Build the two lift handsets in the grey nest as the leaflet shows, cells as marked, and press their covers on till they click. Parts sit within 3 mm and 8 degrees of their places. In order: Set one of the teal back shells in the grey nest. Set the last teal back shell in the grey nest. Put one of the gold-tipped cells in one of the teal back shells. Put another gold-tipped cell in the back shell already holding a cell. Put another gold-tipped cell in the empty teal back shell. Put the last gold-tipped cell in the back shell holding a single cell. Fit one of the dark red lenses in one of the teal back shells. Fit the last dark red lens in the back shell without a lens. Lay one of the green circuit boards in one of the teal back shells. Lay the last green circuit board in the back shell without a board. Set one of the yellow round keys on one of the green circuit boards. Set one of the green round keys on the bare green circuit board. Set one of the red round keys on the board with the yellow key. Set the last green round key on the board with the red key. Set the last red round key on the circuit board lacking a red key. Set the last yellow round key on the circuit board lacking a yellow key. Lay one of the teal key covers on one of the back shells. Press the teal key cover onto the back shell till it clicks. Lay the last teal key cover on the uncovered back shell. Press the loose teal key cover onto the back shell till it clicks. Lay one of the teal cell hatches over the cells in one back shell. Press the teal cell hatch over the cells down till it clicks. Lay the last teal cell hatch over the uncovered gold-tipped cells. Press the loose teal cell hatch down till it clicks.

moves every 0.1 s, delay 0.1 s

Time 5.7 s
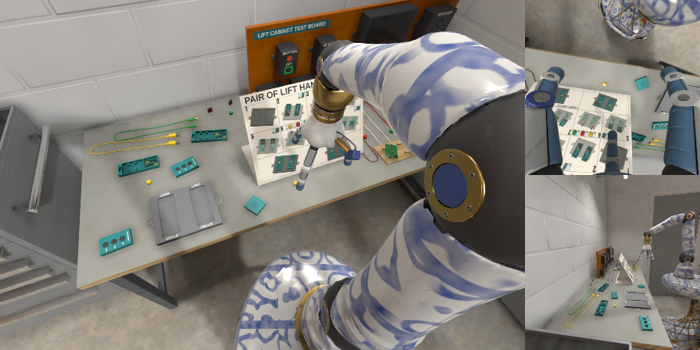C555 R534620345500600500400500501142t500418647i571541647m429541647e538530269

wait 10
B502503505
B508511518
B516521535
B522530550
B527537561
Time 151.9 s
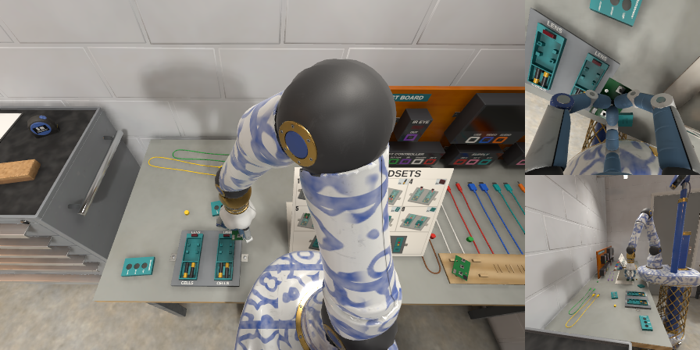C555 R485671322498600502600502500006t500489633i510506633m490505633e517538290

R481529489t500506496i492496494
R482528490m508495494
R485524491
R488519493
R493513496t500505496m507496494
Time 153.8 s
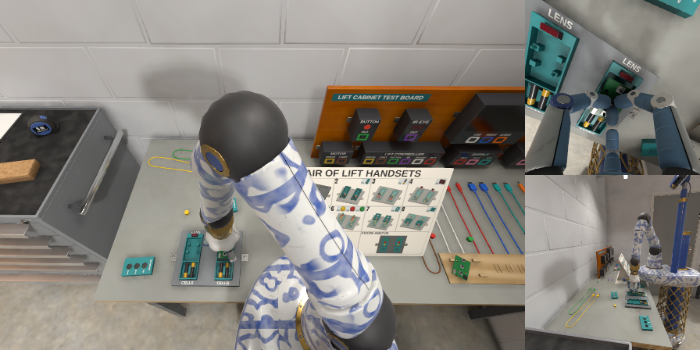C555 R474690317496600504600504500006t500489633i510506633m490505633e496551298

R500504500
R500503500
R500502500
R500502500
hold
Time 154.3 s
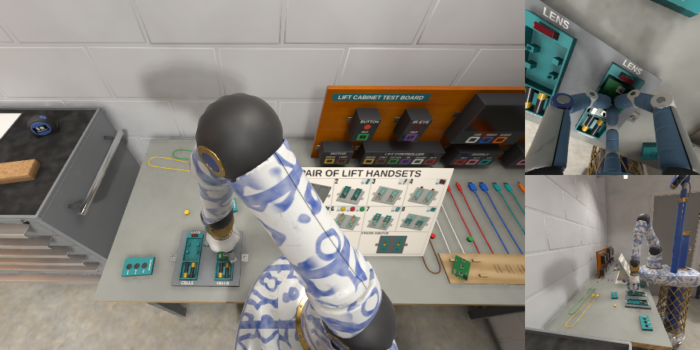C555 R473692317496600504600504500006t500489633i510506633m490505633e495552299

R500501500
R500500500
hold
hold
hold
hold
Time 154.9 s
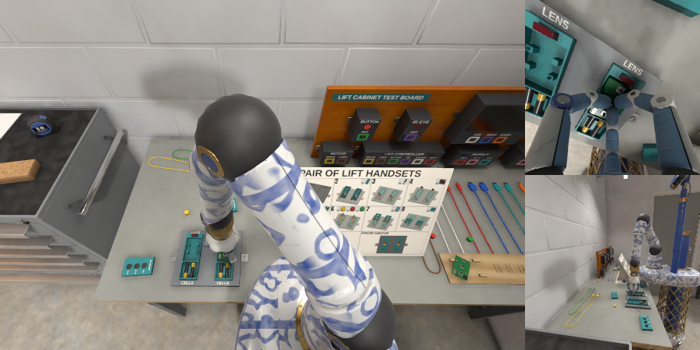C555 R473692317496600504600504500006t500489633i510506633m490505633e495552299

hold
hold
hold
hold
hold
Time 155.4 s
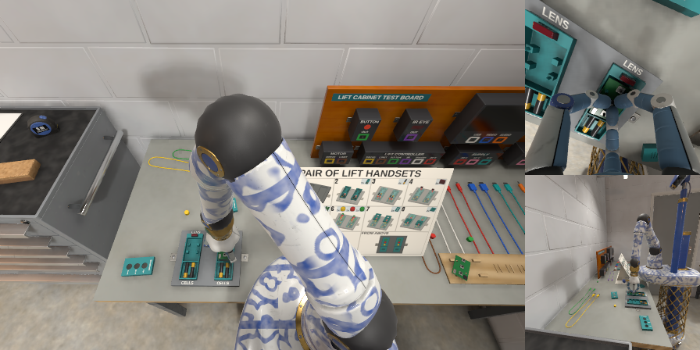C555 R473692317496600504600504500006t500489633i510506633m490505633e495552299

hold
hold
R501499500m505497496
R500498500t500502499i497499498m502499498
R500498500t500499500i501500500m499500500
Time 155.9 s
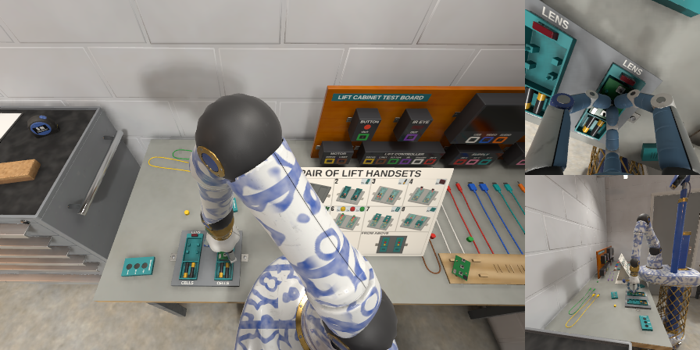C555 R474692317496600504600504500006t500489633i510506633m490505633e495552299

R500497500i501501500m499501500
R501493500t500498500i502501500m498501500
R503486501t500497500i503502500m497502500
R509476505501498500500
R517467509501496500500
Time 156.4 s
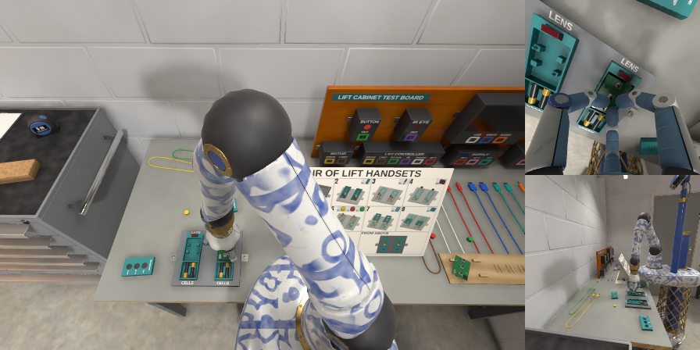C555 R474688318496600504600504500012t500486633i512507633m488507633e497550297

R524460512500494500500
R527457515500493499500
R529456516500492499500
R529456515500491499500
R530456515500490499500
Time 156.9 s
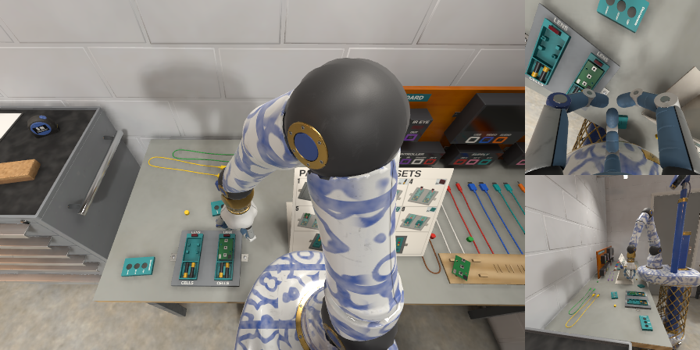C555 R488666324496600504599504513014t500485633i513508633m487507633e518537289

R530456516500489498500
R530456516500489498500
R530456517500489499500
R529456516500489499500
R529456516500488498500
